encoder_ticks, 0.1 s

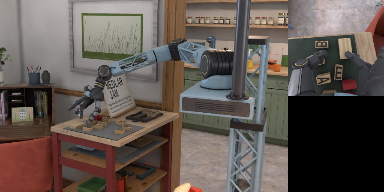R joints 58 85 71 91 122 -49 -145, 806 -67 65, 17 51 -85, 95 -31 1, 56, tips 0 -40 176, 30 125 157, 0 39 178, -30 125 157. Torso joints 637. Base. Camera -229 1670 616, 36 -91 -21, -93 -37 1
2702,3015,2860,3078,3438,1492,399,56,0,-40,176,30,125,157,0,39,178,-30,125,157,637,0,0,2048

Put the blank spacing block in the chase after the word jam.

2656,3071,2901,2970,3467,1417,276,56,0,-41,176,30,125,157,0,39,178,-30,125,157,637,0,0,2048
